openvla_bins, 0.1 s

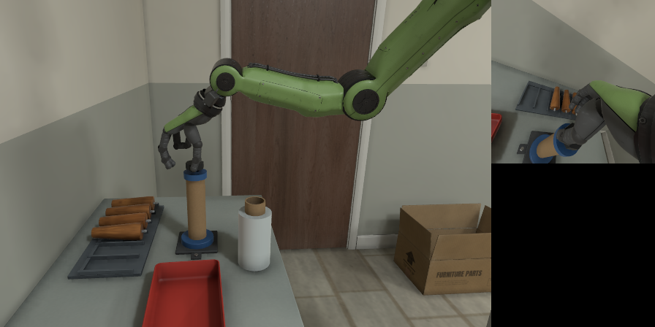R -146 0 777, -1 96 30, -96 -10 27, 48, tips 25 13 124, 24 76 126, 6 76 125, -10 40 66. Camera 1251, 1 -95 -30

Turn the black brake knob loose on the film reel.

135 123 134 129 137 131 122 129 128 129 128 128 128 128 128 128 128 128 128
